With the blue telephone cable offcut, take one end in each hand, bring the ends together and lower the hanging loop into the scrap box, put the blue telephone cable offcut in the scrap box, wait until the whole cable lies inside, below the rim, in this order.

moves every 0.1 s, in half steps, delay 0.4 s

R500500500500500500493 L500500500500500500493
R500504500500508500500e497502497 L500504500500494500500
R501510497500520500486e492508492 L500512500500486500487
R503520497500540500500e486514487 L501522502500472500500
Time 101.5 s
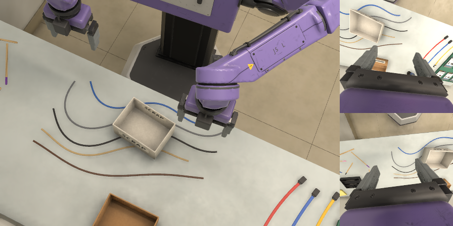C568 R455737390500600500594500466094e419680466 L532733334500600500594500465094e599677384

R504530494500558500487e479522481 L502532504500460500486
R504536494500570500500e474528476 L500540504500452500500
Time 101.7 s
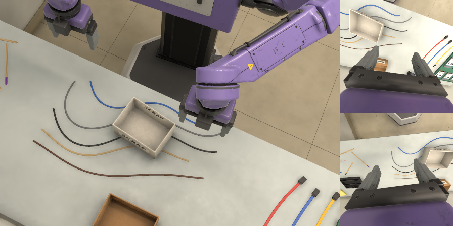C568 R455737390500600500594500466087e419680466 L532733334500600500594500465087e599677384

R506540493500574500486e474532474 L501544506500448500486
R506540493500576500500e482522479 L501546508500448500500
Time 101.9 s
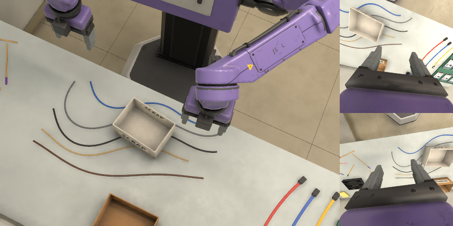C568 R455738389500600500591500459073e419680465 L532734334500600500595500470074e599677384

R504540494500576500486e496506486 L505546511500448500487
R504540494500576500500e510490493 L506546513500448500500
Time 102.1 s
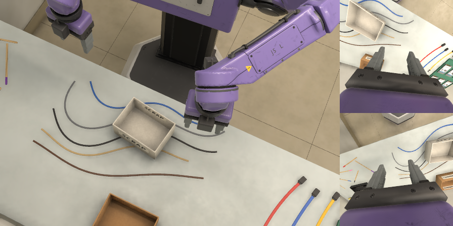C568 R456742389500600500579500438060e416683463 L532738334500600500599500486060e598676385

R505542496500576500489e515484495 L505546517500446500488
R505542496500576500500e520482496 L506546519500446500500
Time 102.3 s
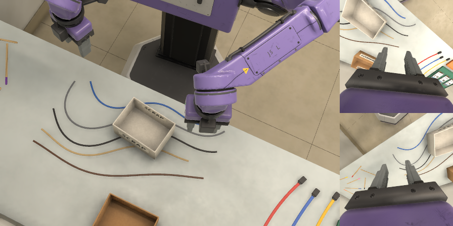C568 R456744388500600500567500426046e415684462 L532741334500600500600500498046e598675386

R503544497498576501500e521480493 L506548519500448500500
R502544495498576501500e523478492 L507550521500448500500
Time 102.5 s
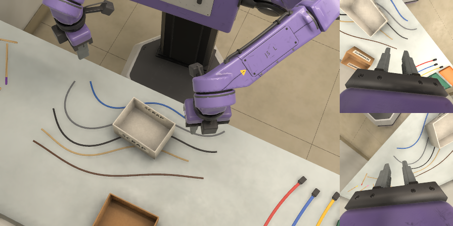C568 R456748388500600500548500412032e414685460 L533745335500600500599500514033e597675387

R502546495498576501500e526478489 L506550524498448501500
R503548497500576500500e529478487 L507550527498448501500
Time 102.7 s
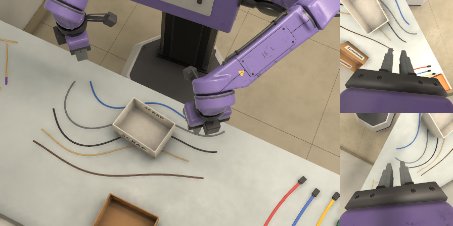C568 R457753387500600501521501402021e416683459 L533751337500600500594500534021e596673388

R503548497500576500500e531478486 L508550529500448500500
R503546497500576500500e544470485 L509552531500448500500
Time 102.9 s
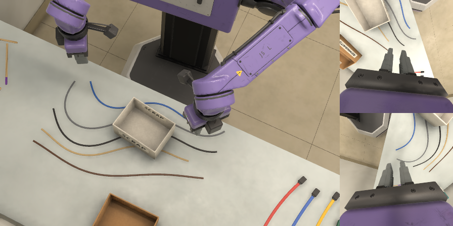C568 R457757387500600500498500400021e418681458 L534755339500600500587499549021e594672390

R503548497500576500500e580450483 L509552531500446500500
R504550498498576501500e615436479 L511554535500446500500
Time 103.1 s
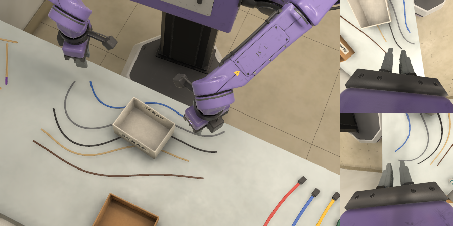C568 R457761386500600500475500403021e421679457 L534759341500600500578500562021e593671391

R502550499498576501500e639438473 L511554536500448500500
R501548497498574501500e636454467 L512552538500450500500
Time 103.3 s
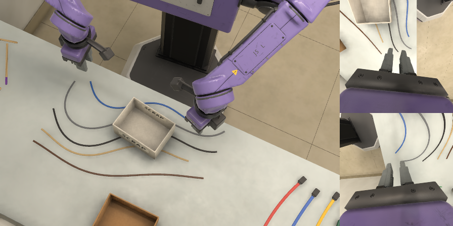C568 R458764386500600501458501409021e422678456 L535763343500600500570500571021e592670392

R498544496498568501500e624474464 L511550536498454501500
R497538497498556501500e599488466 L507542532500460500500
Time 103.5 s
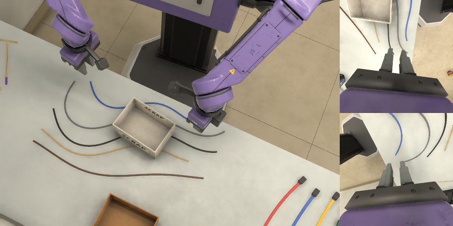C568 R458770386500600501434501425021e433672453 L536769347501600500554500584021e588669395

R497530499498544501500e575496472 L507532525500470500500
R500520500498528501500e547500482 L505520515501480502500
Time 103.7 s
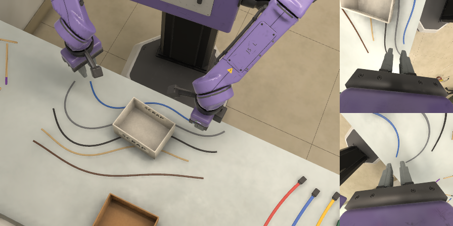C568 R458773386500600501422501438021e440669452 L537772349501600500544500590021e587668395

R500510500e524500490 L504510509
R500504500500504500500e507500497
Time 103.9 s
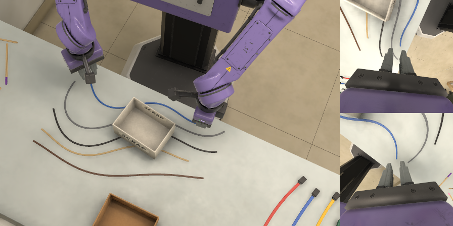C568 R458777386500600501411500455021e451666448 L538777352500600500531500595021e584667397

R500500500
L498500501
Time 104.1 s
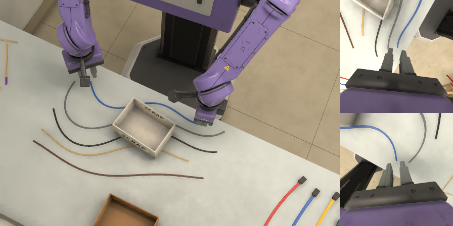C568 R458780385500600500406500467021e458666446 L538780355501600500522500598021e581667398

hold
hold
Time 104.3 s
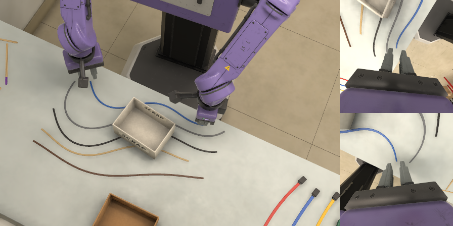C568 R458780385499600500405499470021e461666445 L539780355500600500519500598021e581667398

R503514501e510504489 L500514500
R503530501e520508476 L498530501
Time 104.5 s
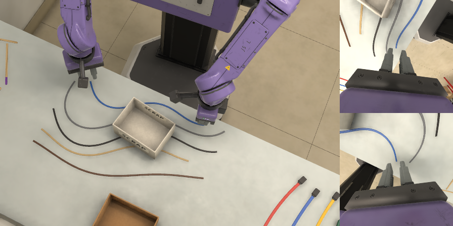C568 R458781385500600500405500470021e461666444 L538780355500600500519500598021e581667398

R503550501e526514460 L498550501
R501558497e525520452 L499560498500498500500
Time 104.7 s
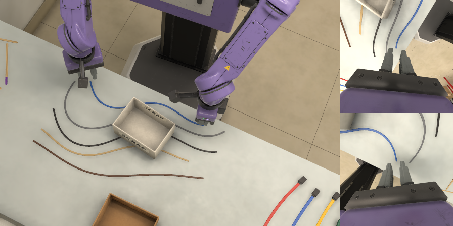C568 R458780385500600500405500470021e461666444 L538780355500600500519500598021e581667398

R499556498e516520456 L499556498
R500544500e506518465 L500544500
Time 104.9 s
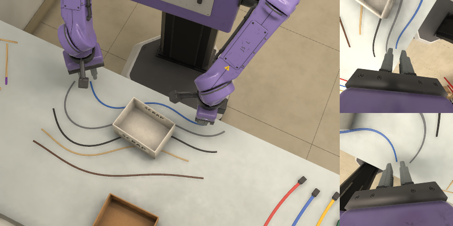C568 R458783386500600500405500470021e463666443 L538782355500600500519500598021e580668397

R500528500e501512478 L500528500
R501516502 L501516502
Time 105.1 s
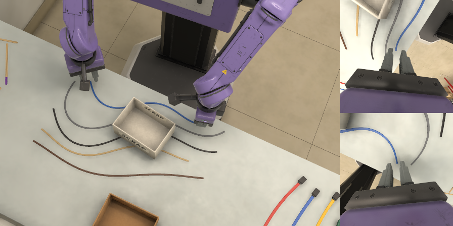C568 R458788385500600500405500470021e465668439 L538788355500600500519500598021e577669394

R500508500 L500508500
hold
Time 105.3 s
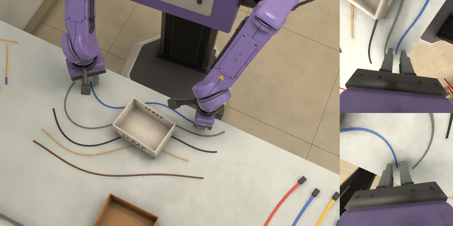C568 R458791385500600501405500470021e466669436 L538791355500600500519500598021e576670392

hold
hold
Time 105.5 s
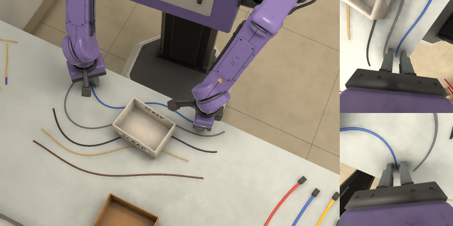C568 R458794385500600500405500470021e466670434 L538794355500600500519500598021e574671391

R500502500 L500502500
R500504500
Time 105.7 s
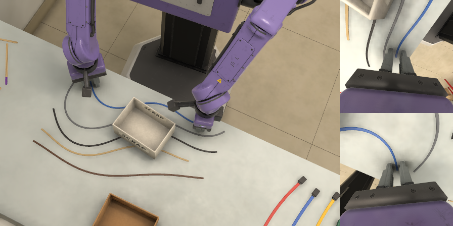C568 R458794385500600500405500470021e466671433 L538794355500600500519500598021e574672390

hold
L500502500
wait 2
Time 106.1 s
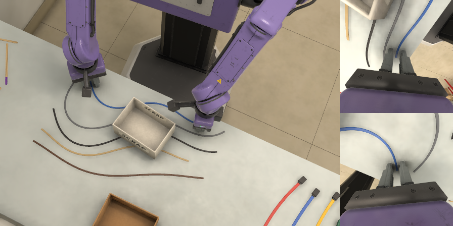C568 R458794385500600500405500470021e466671433 L538794355500600500519500598021e573672390

hold
R500500500500500500479 L500500500500500500479
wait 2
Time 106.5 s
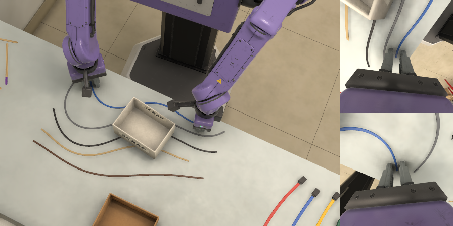C568 R458795385500600500405500470021e466671433 L538794355500600500519500598021e573672390

hold
R500496500 L500496500500502500500
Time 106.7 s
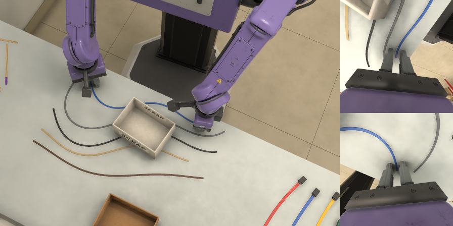C568 R458795385500600500405500470019e466671433 L538794355500600500519500598021e573672390

R502480499500494500500 L498480501500506500500
R504458498500484500500 L496458502500512500500
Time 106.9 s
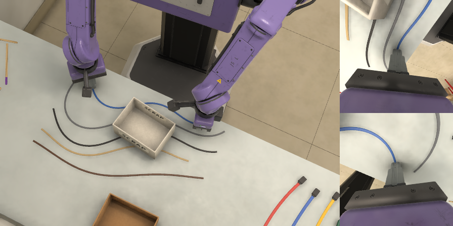C568 R458795385500600500405500470000e466671433 L538794355500600500519500598000e573672390

R510428498500472500500 L493428503500520500500
R514408498500462500500 L490408507500528500500
R520398496500458500500 L485398506500532500500e558478543
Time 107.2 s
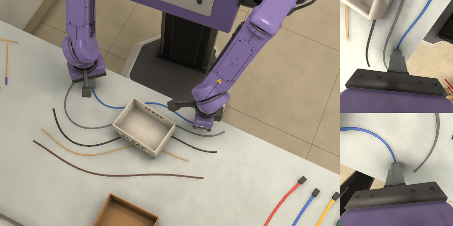C568 R458794385500600500405500469000e466670434 L538794355500600500520500598000e574671391

R519400494499456498500e453478568 L485400506500534500500e559484535
R523406492498456496500e408492564 L483406505502534504500
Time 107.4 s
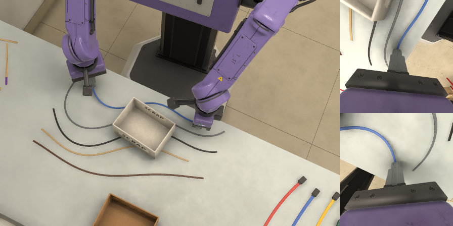C568 R459790385500600500406500465000e466670435 L538790355500600500523500597000e575671392

R520414491495458493500e377506558 L483412505501532508500
R518422492491458493500e374518552 L481420506498532512500e584512498
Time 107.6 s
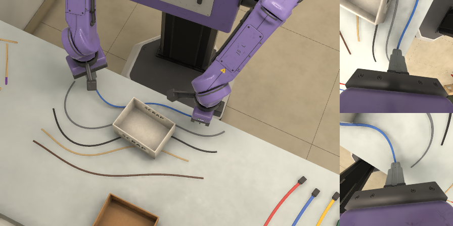C568 R460782385500600500411500454000e466667441 L537782356500600500531500595000e579668396

R520426491485460496500e389524546 L483426505496530515500e599526481
R524430490481460497500e408528540 L485432505494530516500e599536472
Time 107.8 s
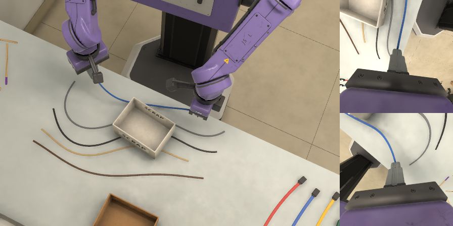C568 R463771384501600499420500440000e459664450 L535771356499600500543501590000e587666400

R526436489480460500500e429526533 L486438502492530517500e584536477
R523442488480460500500e446522526 L483442501489530516500e566534482
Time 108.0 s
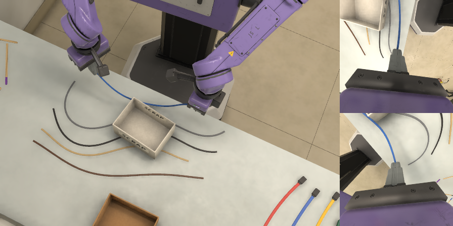C568 R464766383502600498426500433000e454665453 L534765357497600500550502587000e590666401

R520446487481460502500e460518519 L480444500488530514500e556532482
R521448482481462502500 L480448498487530514500e547534478
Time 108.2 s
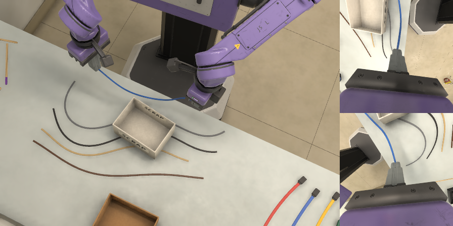C568 R466759383504600493435498424000e443666458 L532759357492600499558506582000e598668400

R522452480481462502500 L479452496487530514500e543538473
R523456477482462503500 L480456494487530514500e537540471
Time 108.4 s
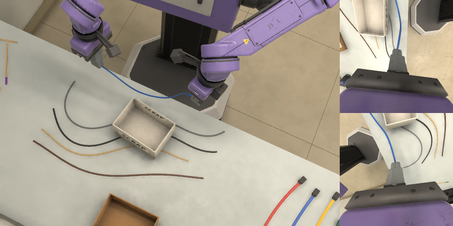C568 R468753382505599488445493417000e436669461 L531753358487599497564511576000e606671398

R523460477480460504500 L477460492486530513500e530540468
R522462475481460506500 L476462491486530513500e525538467
